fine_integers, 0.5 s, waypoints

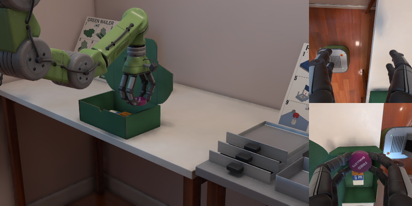R 546 -112 904, 0 -1 -100, -100 1 0, 37, tips 19 -27 146, 18 26 146, -18 26 146, -18 -28 146. L 406 439 903, 3 0 -100, 100 0 3, 126, tips 19 74 147, 18 -73 147, -18 -74 147, -18 74 146. Base. Camera -416 -1129 1373, 68 66 -33, 70 -72 -1
54590,-11162,90382,22092,-22270,107,3688,1915,-2703,14601,1842,2585,14580,-1842,2595,14581,-1842,-2789,14618,40593,43858,90307,22100,22024,305,12610,1866,7415,14654,1842,-7340,14694,-1842,-7381,14692,-1842,7376,14640,0,0,0

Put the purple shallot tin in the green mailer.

56111,3648,90306,22143,-22299,23,2165,1760,-1600,14298,2042,886,14080,-1642,896,14081,-1742,-794,14018,40577,43929,90273,22091,22015,304,12610,1863,7406,14658,1842,-7372,14681,-1842,-7353,14714,-1842,7414,14706,-2,-4,1
